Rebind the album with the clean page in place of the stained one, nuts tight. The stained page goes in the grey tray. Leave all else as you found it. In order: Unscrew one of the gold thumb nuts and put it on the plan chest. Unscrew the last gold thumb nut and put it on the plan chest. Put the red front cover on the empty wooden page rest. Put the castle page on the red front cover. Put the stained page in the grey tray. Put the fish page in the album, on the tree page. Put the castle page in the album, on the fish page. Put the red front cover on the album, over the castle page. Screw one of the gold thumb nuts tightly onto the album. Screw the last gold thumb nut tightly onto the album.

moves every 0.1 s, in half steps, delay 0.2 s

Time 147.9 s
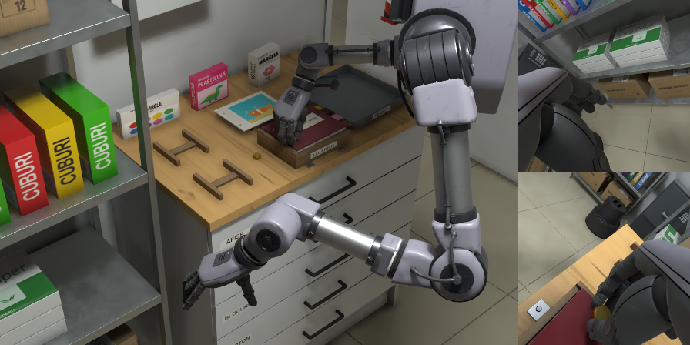C536 R526786686500600501450501413014t515532624i522560625m505562625r488543556l472539552e610714681 L484759511500600500598500481096t515512623i526395624m505394625r484394622l460398603e586720488

R496500503500388498500
R496498501500414498500t499505499i500498499m500497499
R496498499500458498500t501500500i500499500m500499500
R496496499t500499500i500501500m500501500
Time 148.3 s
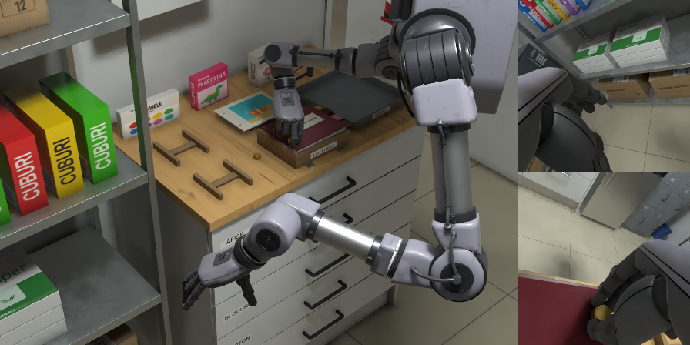C536 R525786687499600500534500406014t515532624i522560625m505562625r488543556l472539552e583719673 L484759511500600500598500481096t515512623i526395624m505394625r484394622l460398603e586720488

R495492497
R496492499500524498500t499499500i500501500m500501500
R498496498500568500500i500501500m500502500
R500500502500600500500t500496500i500504500m500505500
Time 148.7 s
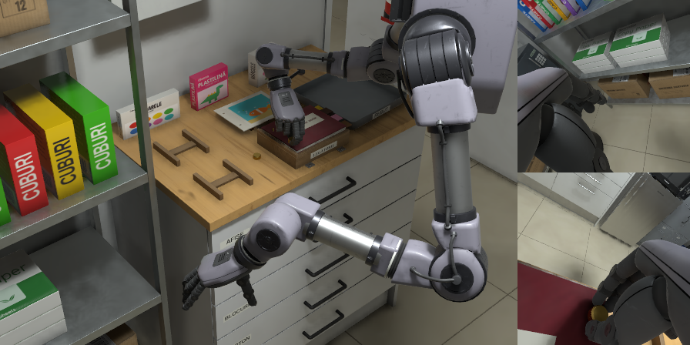C536 R525785686500600500532500405019t516529624i522562625m505563625r488543556l472539552e582719673 L484759510500600500598500481096t515512623i526395624m505394625r484394622l460398603e586720488

R502500502500610500500t500495500i501507499r500498505l500499504
R500500500498612500500t500496500i501507499r500499505l500498505
R502500500498612502500i500503500r500499505l500498505
R502500500500612502500r500499505l500499504
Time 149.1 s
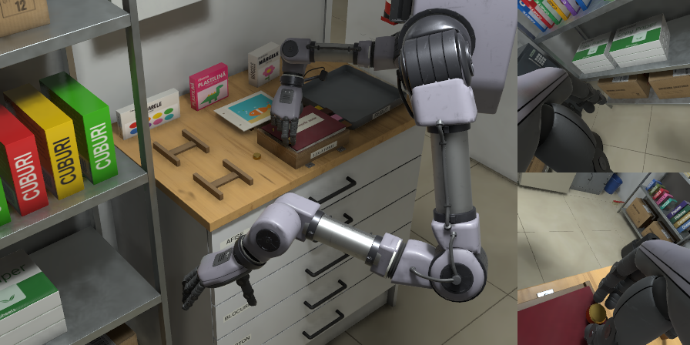C536 R525785686501600501456501410028t515525624i522569625m505568625r488541560l473538555e604715682 L484759511500600500598500481096t515512623i526395624m505394625r484394622l460398603e586720488

R502500498500612502500r500499505
R500500498501612504500
R500500498501610504500
R500500498500610502500l500500501
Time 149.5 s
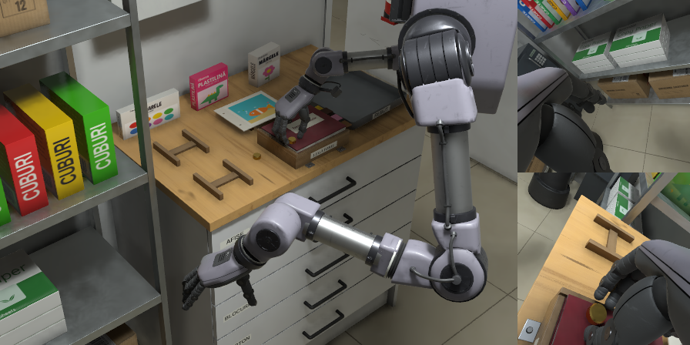C536 R525785687501600500404501473029t515525624i522569625m505568625r489540565l473537559e622714674 L484759511500600500598500481096t515512623i526395624m505394625r484394622l460398603e586720488

R500500498502612500500
R500500500504612499500
R500500500504610501500
R500500500502610500500
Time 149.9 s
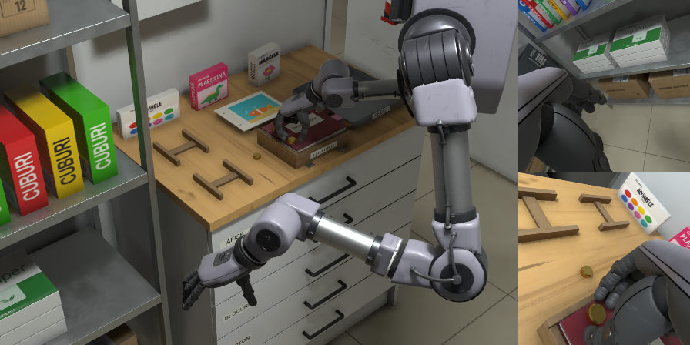C536 R525784686501600499415501553029t515525624i522569625m505568625r489540566l473537560e622723650 L484759511500600500598500481096t515512623i526395624m505394625r484394622l460398603e586720488

R500500500502610500500
R498500500502614498500
R498500498502614498500
R498498500502612498500
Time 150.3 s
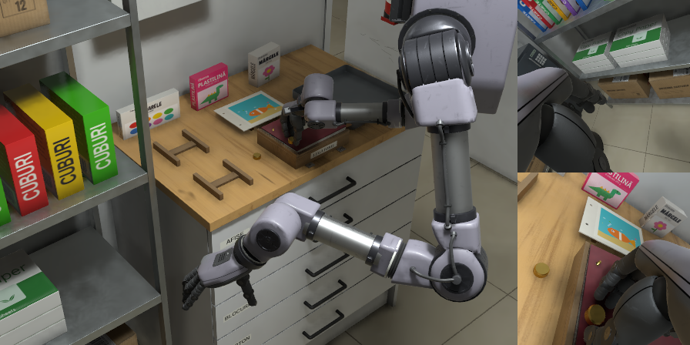C536 R525785686499600499481501598029t515525624i522569625m505568625r489540566l473537560e607728635 L484759511500600500598500481096t515512623i526395624m505394625r484394622l460398603e586720488

R500498500502614498500
R500500500501610496500
R500500500499612496500
R500500500499588496500t500503500i500497500m500497500
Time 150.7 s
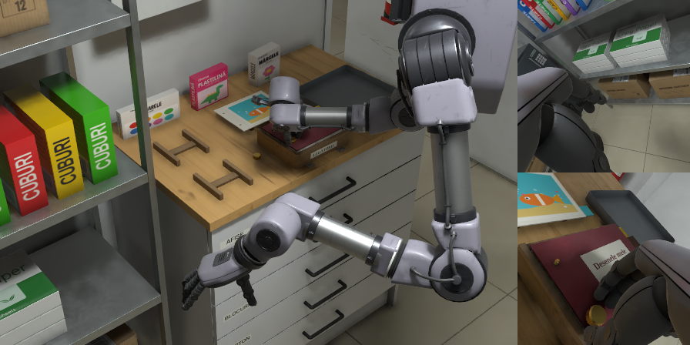C536 R525785686499600500560501580029t515525624i522569625m505568625r489540566l473537560e586729636 L484759511500600500598500481096t515512623i526395624m505394625r484394622l460398603e586720488

R498502502501544496500t500505500i500496500m500496500
R500506502i500495500m500496500
Rt500504500i500495500m500496500
Rt500504500i500495500m500496500
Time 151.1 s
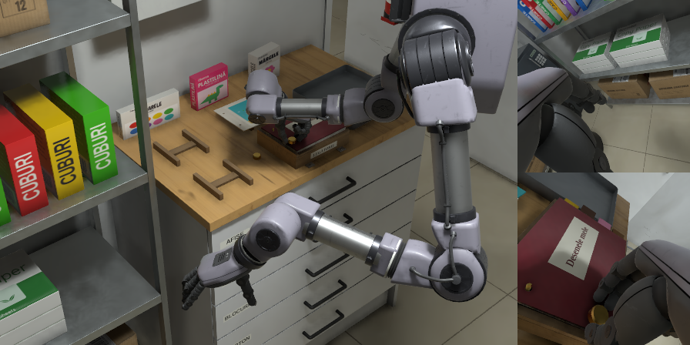C536 R524785687500600500586500550021t515529624i522565625m505565625r489540566l473537560e576727641 L484759511500600500598500481096t515512623i526395624m505394625r484394622l460398603e586720488

Rt500499500i500495500m500496500
Ri500495500m500498500
R500500500500476500500t500503499i500499499
R500500498498432502500t501509498i500498499m500498499r500500499l500501499
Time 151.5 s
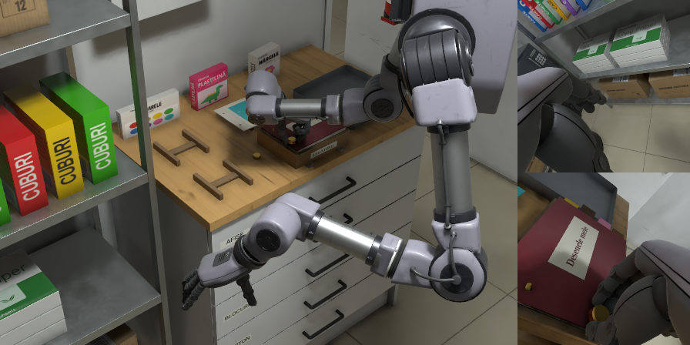C536 R524785687501600500586499551017t515528625i522560626m505561625r489540566l473537560e576727641 L484759511500600500598500481096t515512623i526395624m505394625r484394622l460398603e586720488

R499500496498400502500t501513497i500496498m500496498r500500497l500500497
R500500498500390500500i499494498m500494497
R500500498502388500500r500500497l500500497
R502498498502388502500m500495498r500500497
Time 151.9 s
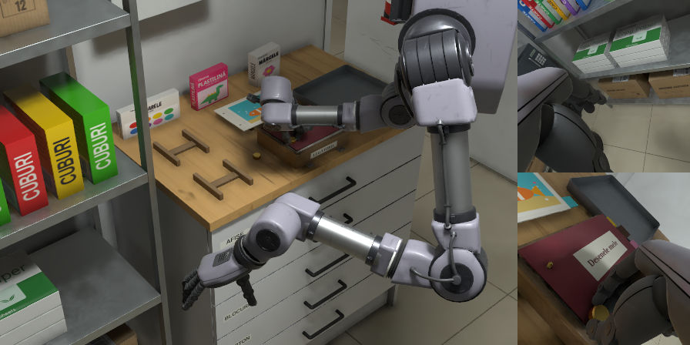C536 R524785686500600499539501592014t516531624i522561625m505561625r489540563l473537557e590729634 L484759511500600500598500481096t515512623i526395624m505394625r484394622l460398603e586720488

R502498500500386502500l500500498
R502498500500388502500t499510497r500500497l500500498
R500498500500388502500
R502498500498390502500r500501497l500501498
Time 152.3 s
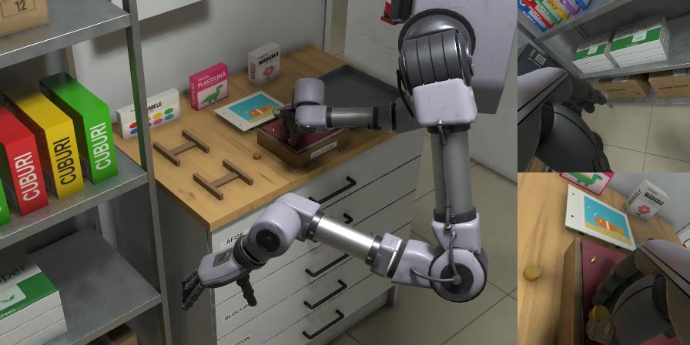C536 R524785686501600500458500591014t516531624i522560625m505561625r489540560l473538555e611728637 L484759511500600500598500481096t515512623i526395624m505394625r484394622l460398603e586720488

R502498500498386502500
R502498500498388502500
R502498502498390500500t501511497r500501499l500501498
R500498502498388500500
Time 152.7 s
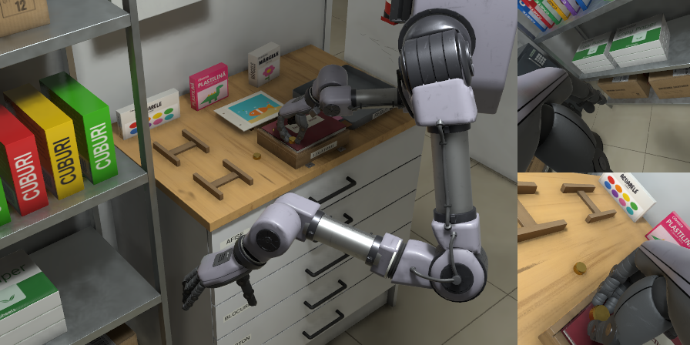C536 R525785686501600501404500530014t514531624i522560625m505561625r488541557l473538553e624721655 L484759511500600500598500481096t515512623i526395624m505394625r484394622l460398603e586720488

R500498502498388500500
R500498502498390500500
R500498502496390501500
R500498502496388499500
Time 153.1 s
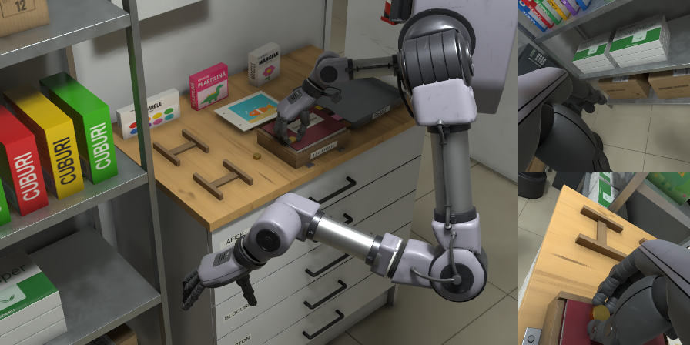C536 R525785686500600502414501449014t514531624i522560625m505561625r488542557l472539551e619713678 L484759511500600500598500481096t515512623i526395624m505394625r484394622l460398603e586720488

R501496504498388498500
R498498502498388498500
R498498502498390498500
R498498502500386498500
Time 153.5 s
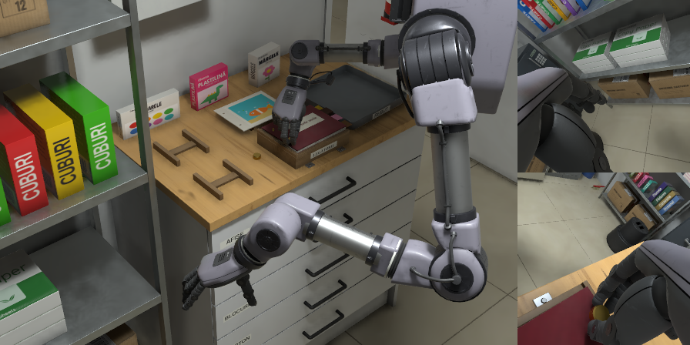C536 R525785686499600501478501402014t514531624i522560625m505561625r488542557l472539551e599716680 L484759511500600500598500481096t515512623i526395624m505394625r484394622l460398603e586720488

R498494500499412496500t502510497r500501499l500501500
R498488498499456496500
R500488500
hold
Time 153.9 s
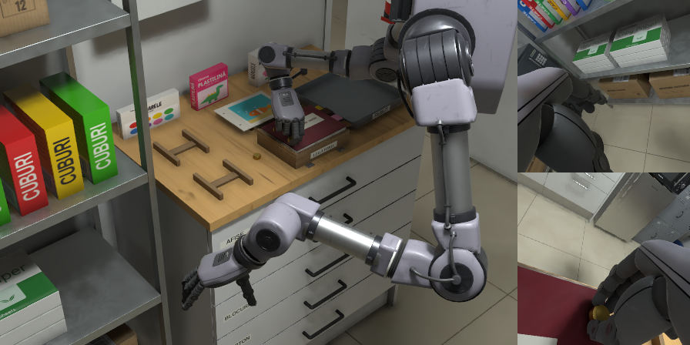C536 R525784686499600500538500408014t515531624i522560625m505561625r488543556l472540551e582719673 L484759511500600500598500481096t515512623i526395624m505394625r484394622l460398603e586720488

hold
hold
hold
R481488508500534500500
R460476514500568500500
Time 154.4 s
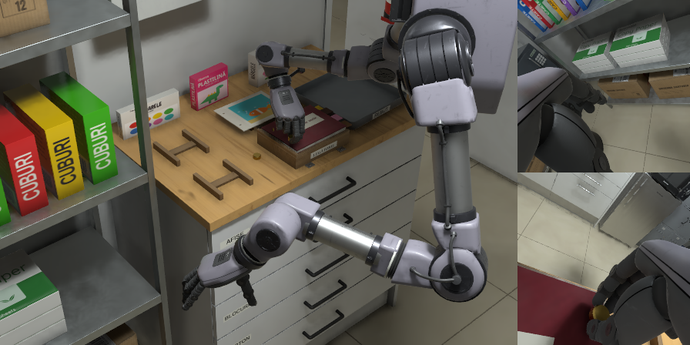C536 R525784686500600500539500408014t515531624i522560625m505561625r488543556l472540551e581719673 L484759511500600500598500481096t515512623i526395624m505394625r484394622l460398603e586720488

R449480520500586500500
R444492516500596500500
R442498517500600502500
R442500517500600502500
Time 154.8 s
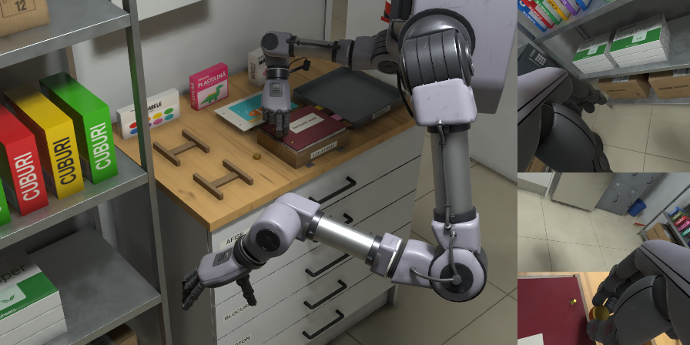C536 R515780690501600500480501402014t515531624i522560625m505561625r488543556l472540551e586716680 L484759511500600500598500481096t515512623i526395624m505394625r484394622l460398603e586720488

R442500517498600502500
R442502517500600502500
R442516519500598502500
R446534516501590504500
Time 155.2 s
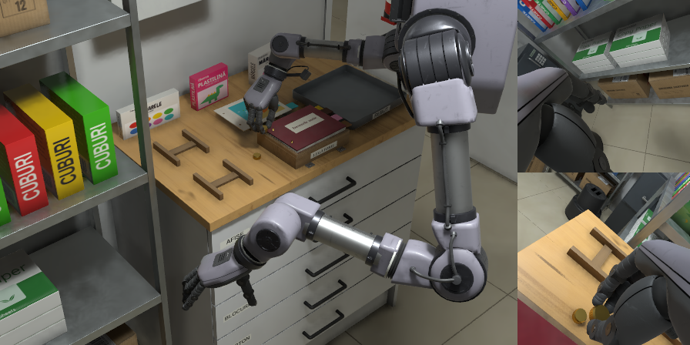C536 R503781694502600500419501442014t515531624i522560625m505561625r488543556l472540551e593717678 L484759511500600500598500481096t515512623i526395624m505394625r484394622l460398603e586720488

R465564509503558504500
R484588503502526502500
R494576501
R498548500t501508498i500496499m500496498
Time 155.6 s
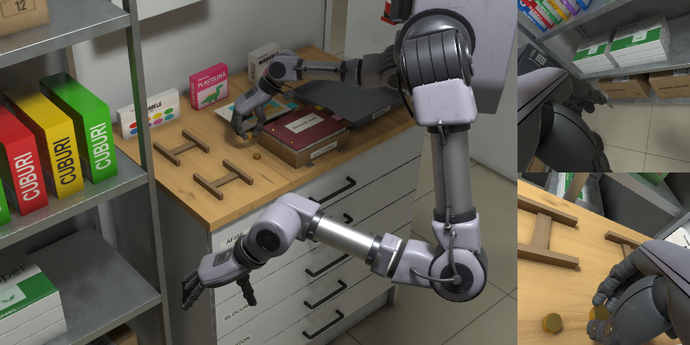C536 R495794696500600499401500483014t515531624i522560625m505561625r488543556l472540551e587722667 L484759511500600500598500481096t515512623i526395624m505394625r484394622l460398603e586720488

R500524500t500503500i500499500m500499500
Rt500499500i500501500m500501500
hold
Rt500499500i500501500m500501500
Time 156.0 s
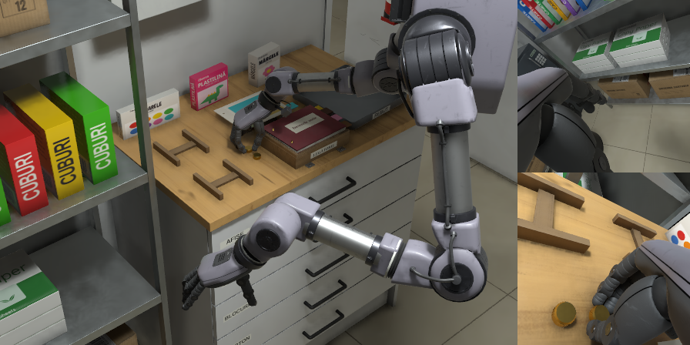C536 R494800696500600500401500484016t515530624i522561625m505562625r488543556l472540551e584723666 L484759511500600500598500481096t515512623i526395624m505394625r484394622l460398603e586720488

Rt500499500m500501500
Rt500496500i500503500m500503500
Rt500494500i501507500m500506500r500499503l500499502
Rt500493500i501507500m500505500r500498506l500499504
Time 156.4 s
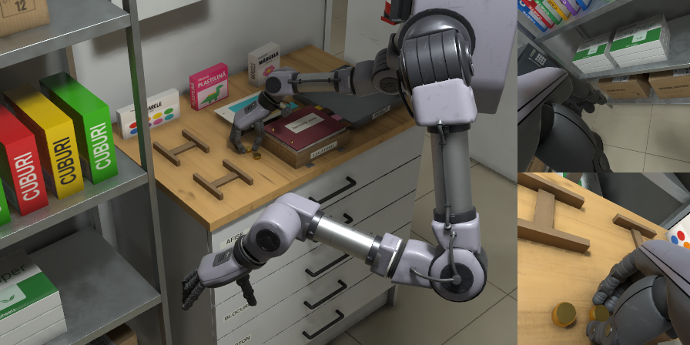C536 R495800696500600500401500484019t515529624i522563625m505564625r488543556l472540551e584723666 L484759511500600500598500481096t515512623i526395624m505394625r484394622l460398603e586720488

Rt500494500i500504500r500497507l500499504
R500486500r500498506l500499505
R500458500t500500501r500499504l500499504
R505430503500506500500t500502500m500499500r500500503l500499504
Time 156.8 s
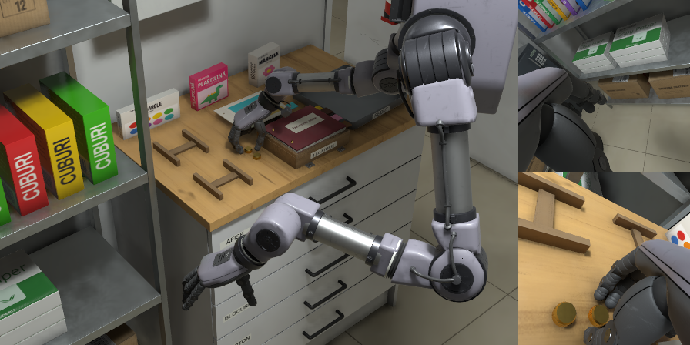C536 R495799696500600500401500484032t515522624i522569625m505569625r489540563l473539556e585723666 L484759511500600500598500481096t515512623i526395624m505394625r484394622l460398603e586720488

R515412503500520500500t500507499i500498500m500497499r500500501l500499501
R532420506500544500500t500503500m500499500r500500501l500500501
R553452511500572498500t500503500i500499500m500499500
R565478512498590500500t500499500
